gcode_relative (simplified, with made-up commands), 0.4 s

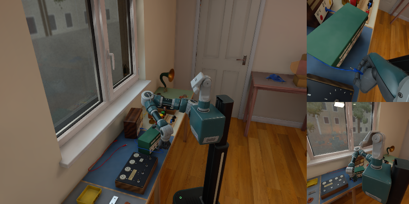R 338 -63 74, 44 12 -89, -57 -73 -38, 0, tips 18 36 106, 19 55 108, 7 45 63, -10 43 56, -22 42 51. Base. Camera 613 1136 1084, -17 -88 -45, -98 20 -1

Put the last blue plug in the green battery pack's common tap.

G91 G1 X-7.3 Y-1.1 Z-30.0 A0.8 B-0.6 C-5.1 S0.0
M100 (thumb) -0.6 -3.6 2.9
M100 (index) -0.7 2.9 2.1
M100 (middle) 0.0 -0.1 -1.0
M100 (little) -0.1 0.4 -1.1
